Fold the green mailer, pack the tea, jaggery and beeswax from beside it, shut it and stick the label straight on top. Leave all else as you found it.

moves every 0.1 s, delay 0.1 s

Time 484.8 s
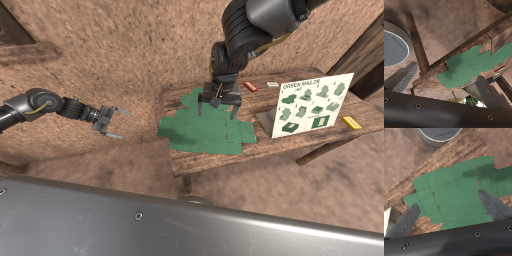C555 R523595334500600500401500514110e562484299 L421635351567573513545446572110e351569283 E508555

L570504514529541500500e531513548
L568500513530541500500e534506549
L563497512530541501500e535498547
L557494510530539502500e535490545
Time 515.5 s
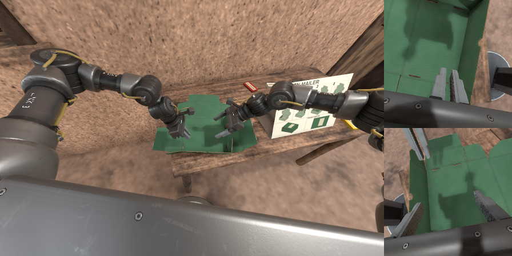C555 R527633346433574501502500600095e620560308 L495636333543590499496501400009e408552339 E508555

R471550500 L473505446500500505495
R481547499 L480522461500500504500
R488540501 L488540478
R493532501 L495556492e496550492
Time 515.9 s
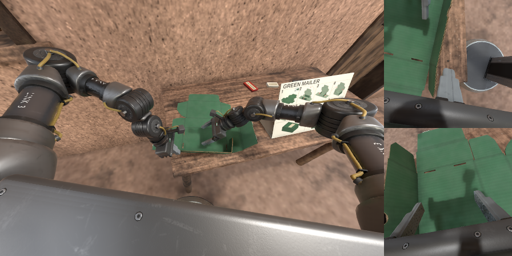C555 R513654346433574501502501600095e606576312 L484639312537593500497501400000e405558338 E508555

R496520501 L498553500
R499510499 L499531501
hold
R499510499 L500501502500499500500
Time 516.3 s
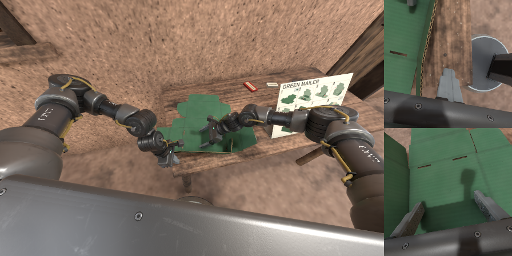C555 R512659347432573502503500600095e604579313 L483656311536593499497500400000e404570336 E508555

hold
hold
hold
hold
hold
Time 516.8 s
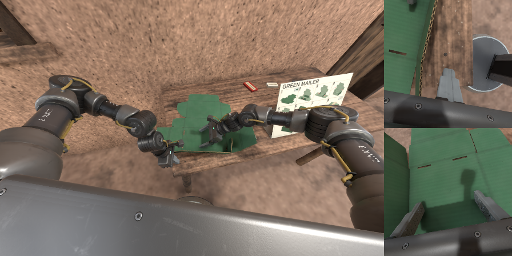C555 R512659347432573502503500600095e604579313 L483656311536593500498500400000e404570336 E508555

L500500502
L501500502
hold
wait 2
R499510499 L482500513499501500500
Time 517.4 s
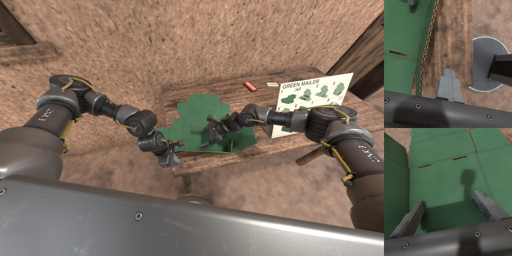C555 R512659347432573502503500600095e604579313 L483656311536593500498500400000e404570336 E508555

L467500524499502500500
L467500536
L482501540
L500501546
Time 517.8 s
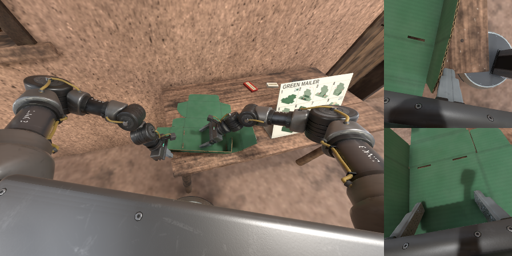C555 R513659347432573502503500600095e605579313 L473656323536593498496500400000e392566331 E508555

L514501547e518490511
L527501540e531494516
L535500529
L539501515
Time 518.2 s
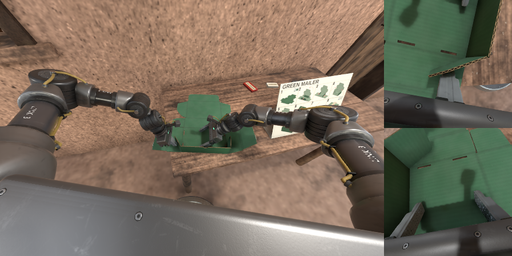C555 R512660347432573502503500600095e604579312 L482656338536593498496499400000e401565336 E508555

L538501504
L534501494
L529500488
L521500486
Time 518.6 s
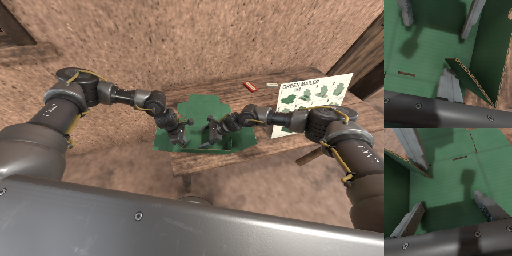C555 R512660347432573502503500600095e604579312 L494656338536593498496499400000e412566339 E508555

L515500486
L508501491
L502501497
L494497507
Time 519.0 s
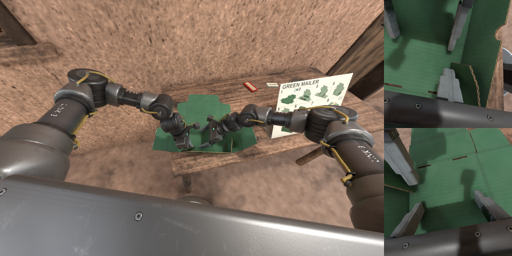C555 R512660347432573502503500600095e604579313 L500656333536593498496500400000e418568340 E508555

L487492515
L477485519
L468479518
L462475510
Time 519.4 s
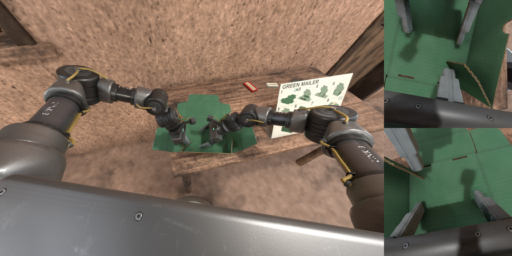C555 R512660347432573502503500600095e604579312 L491651339536593498496500400000e409562339 E508555

L461475506500501501511e467473491
L464485518500501508500e486475497
L468498537501502514520e511478506
L471506549501503518500
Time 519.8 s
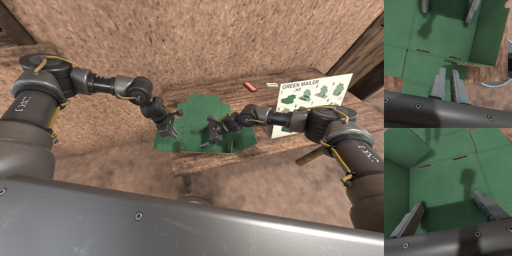C555 R513660347432573502503500600095e605579313 L479644344530595499495500400018e401555337 E508555

L471508551501503519508
L473508550501502518500
L477513549501502516500
L487523547501501510500
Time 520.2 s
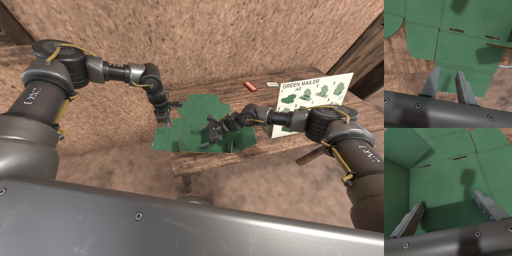C555 R512659347432573502503500600095e604579313 L466647365504600499491500400030e416549342 E508555

L495529542
L499522526
L500510512
hold
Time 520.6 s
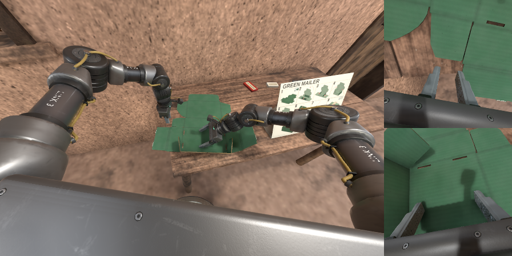C555 R512659347432573502503500600095e604579312 L465654376500600500491500400030e424554343 E508555

hold
hold
hold
L500503501
hold
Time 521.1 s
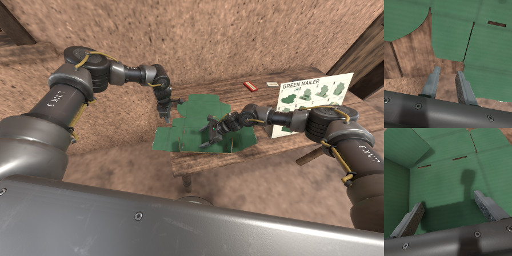C555 R512659347432573502503500600095e604579313 L465654376500600500491500400030e424554343 E508555

hold
hold
L500511502
L501519502499501501500
L503520501
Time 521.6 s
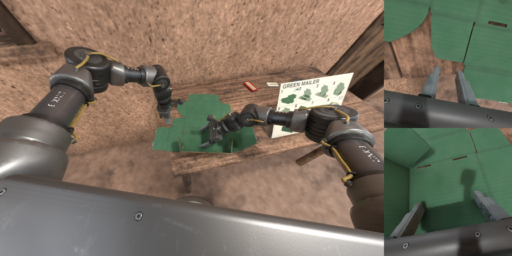C555 R512659347432573502503500600095e604579313 L465657377500600500491500400030e426557343 E508555

L506513502498500500500
L508507501
L509503500500500500500
L508500500508500500500
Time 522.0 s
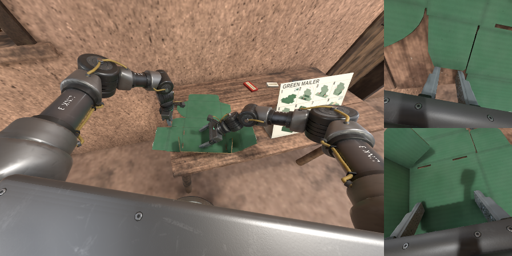C555 R512659347432573502503500600095e604579313 L467661377499600498491498400030e429559343 E508555

L508498500514500499500
R499510499 L508497500513498497500
L509498500507496497500
L509499499502494497500
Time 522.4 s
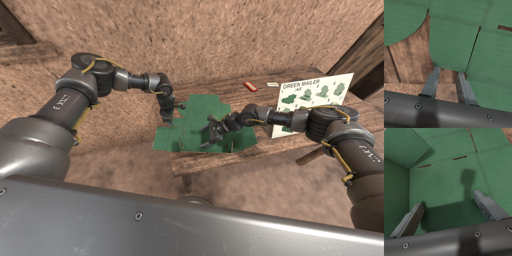C555 R513659347432573502503500600095e605579313 L468660377499599514494514401030e424558343 E508555

L508499499500494497500
L507497499
L507495500499499497500
L509491500498501495500
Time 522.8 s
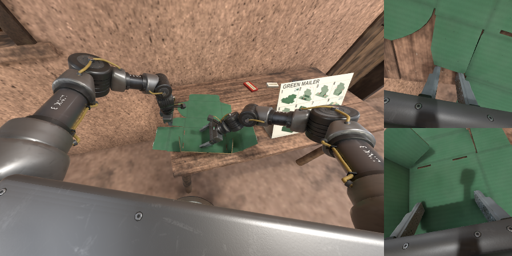C555 R513659347432573502503500600095e605579312 L468659376498599515500515401029e424558343 E508555

L511487500496502492500
L515484500493502488500
L518483500491503485500
L523483499490504482500
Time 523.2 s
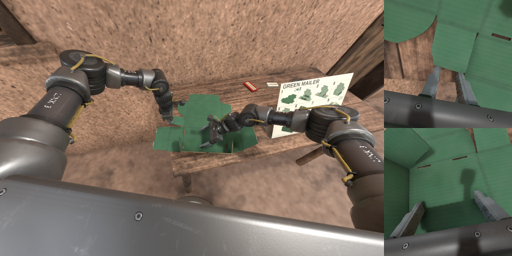C555 R513659347432574502503500600095e605579313 L470654377508599509499509400029e419555342 E508555

L527484499492504481500
L531486500495502485500
L532488500498501490500
R498510499 L535495500499500493500
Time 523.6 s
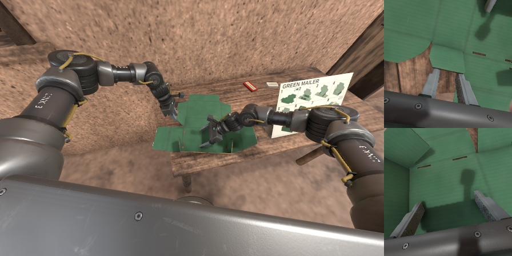C555 R512659347432573502503500600095e605579312 L480647376530595499496500400030e416555342 E508555

L536503500499500493500
L535512500499499493500
L534519500500500494500
L526524500500500496500
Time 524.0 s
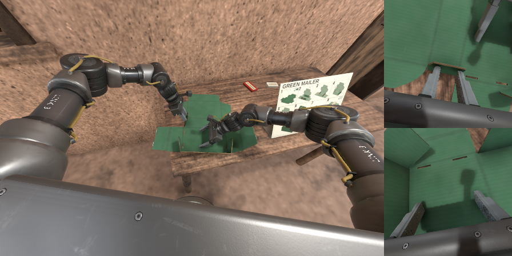C555 R512659347432573502503500600095e604579313 L494648375538592498496499400030e423561342 E508555

L519525500
L511521500
L506515501
R498510499 L503508501
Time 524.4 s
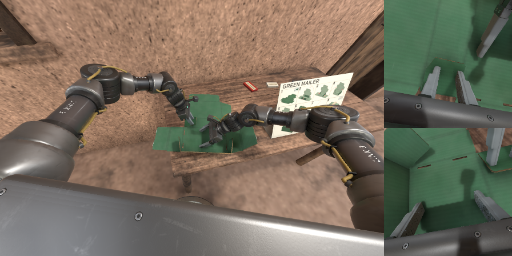C555 R512659347432573502503500600095e604579312 L501657375540591498496500400030e429566342 E508555

L500501501
L495490502
L490479502500500501500
L481470503500500505500
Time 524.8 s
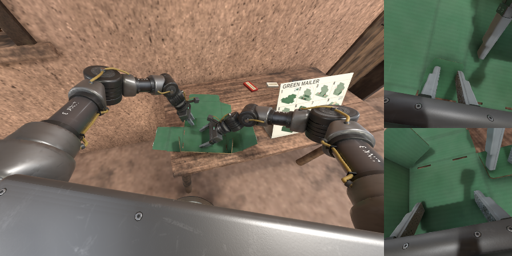C555 R512659347432573502503500600095e604579312 L501655375540591498496500400030e427564342 E508555

L474467503500500509500
L471468503500500512500
L473473502500500514525
L482482502497501514500
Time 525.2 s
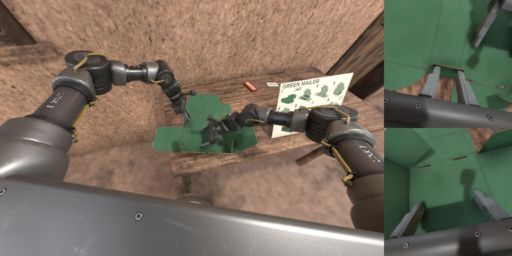C555 R512659347432573502503500600095e604579313 L493644375531595499496500400030e424554343 E508555

L491492501494501514540
L497498501493501513540
L498499501494501512540
L497500502494501512540
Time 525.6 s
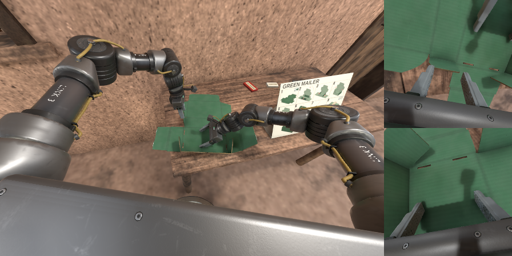C555 R512659347432573502503500600095e604579312 L488638375511599492495492400066e438547344 E508555

L497507502494500511527
L499527505
L500545507
L498537506
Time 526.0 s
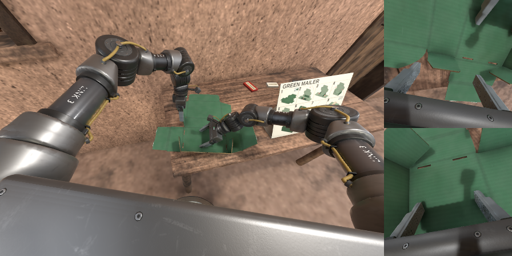C555 R512659347432573502503500600095e604579313 L487644376499599486496486401100e451553343 E508555

L499518504500501500500
hold
hold
hold
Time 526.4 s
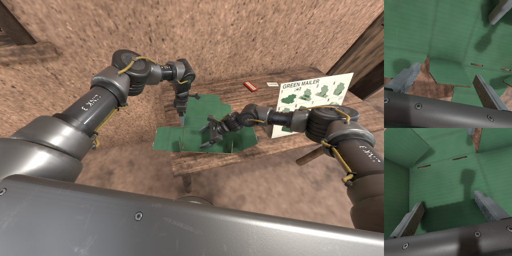C555 R512659347432573502503500600095e604579313 L487651377499599486495486401100e454556342 E508555

hold
L499501501
L498500501
hold
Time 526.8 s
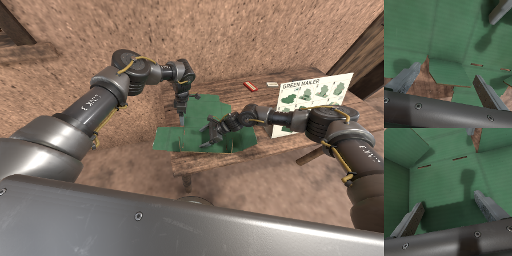C555 R512659347432573502503500600095e604579313 L487651377499599486495486401100e453556342 E508555

hold
L500502501
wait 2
L500500494
L501498487500499500500
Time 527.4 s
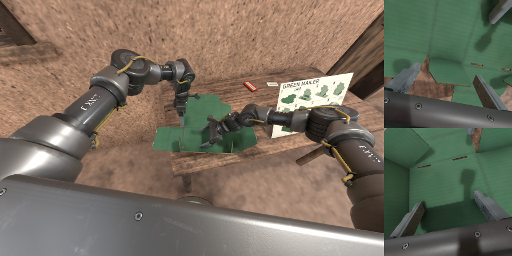C555 R512659347432573502503500600095e604579312 L487651376499599486495486401100e452555343 E508555

L501493486
L500489489
L499484487498500500500
L499482482
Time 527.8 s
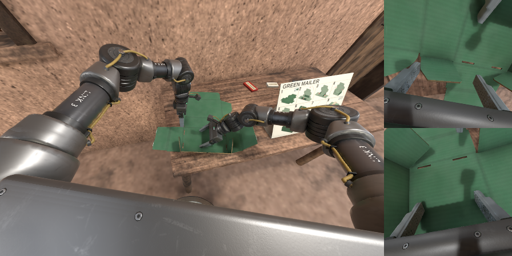C555 R512659347432573502503500600095e605579312 L487647372499599487496487401100e448553343 E508555

L498482477496501500500
L498484473496501500505
L497489468e482491501
L498494466497500500508e484490500
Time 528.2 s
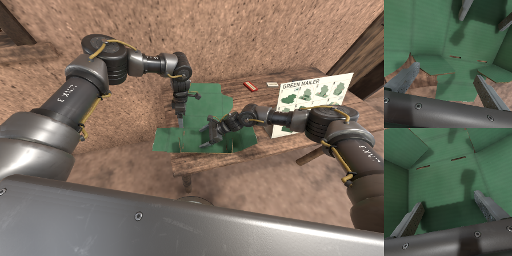C555 R512659346432573501502500600095e604579312 L487639362499599485496485401107e439546344 E508555

L498499466e487492500
L498504469
L498510472498500500500
L498515478500500500485
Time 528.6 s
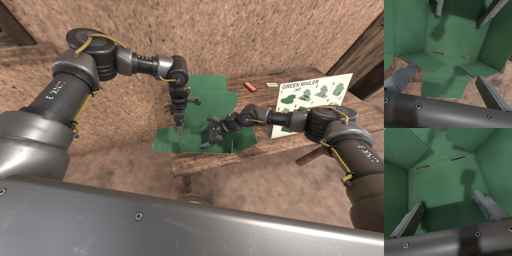C555 R512660347432573502502500600095e604579313 L487638350499599487496487401110e434544344 E508555

L498518487503500500500
L498519496505500500467
L499517502506500500500
L500515504506500500475
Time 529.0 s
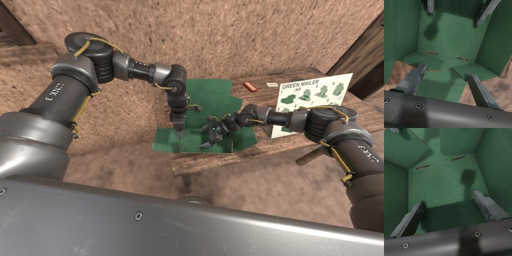C555 R512660347432573502502500600095e604579313 L486641348500600497496497400075e432546344 E508555

L500516502
R501506500500500499478 L500515501501500500484
R513484499 L500515501
R528458499499501498462 L499514501
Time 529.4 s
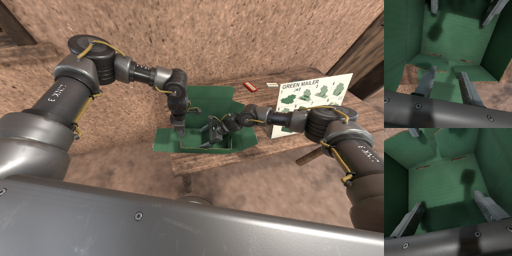C555 R514658346432574501502500600081e606578312 L487644348500600501496501400043e433547344 E508555

R540439501498506498500 L499514500
R546440499496512497484
R552447497493520494500e546457475
R558451496491527492494e544456471
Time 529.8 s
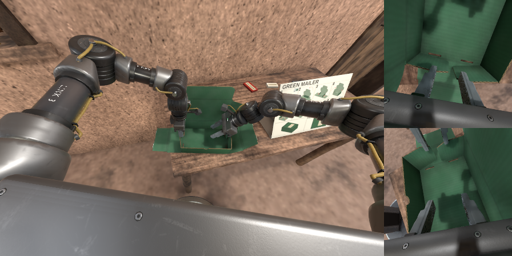C555 R531635345437577508518504598050e623562306 L487644348500600501496501400042e433548344 E508555

R563456496489532492500e541458468
R565464496489533493500
R569479499488534499500
R573496502487536505500
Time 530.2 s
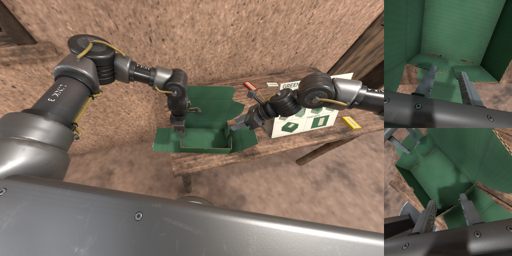C555 R557620343450583522559514580044e639548291 L487643348500600501496501400042e433547344 E508555

R577509502487538509500
R575514503488537510500e531508449
R562525504489532510500
R544539506490526509500
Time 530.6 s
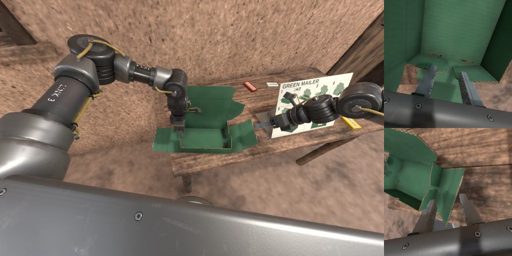C555 R582623344452582532584532543044e650551275 L486643348499600501496501400042e433547344 E508555

R525556507491519508500
R506561508492513507500
R478545507495508505500
R458519507498504502500
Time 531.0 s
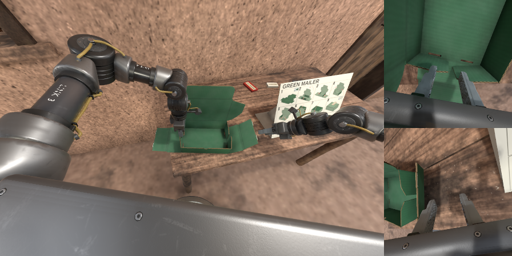C555 R589645345451580534587546516044e650563273 L486643348499600501496501400042e433547344 E508555

R463502505
R483500503
hold
hold
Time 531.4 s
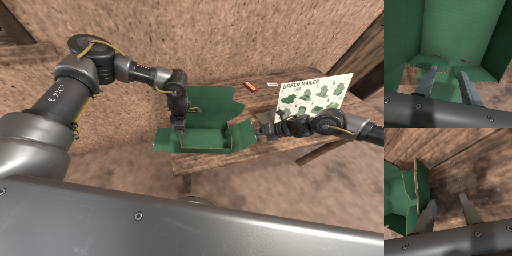C555 R580646346451580535587546515044e648565277 L487643348500600501496501400042e433547344 E508555

hold
L500513503502499499495
L500513504506498499491
L499514505508498499500
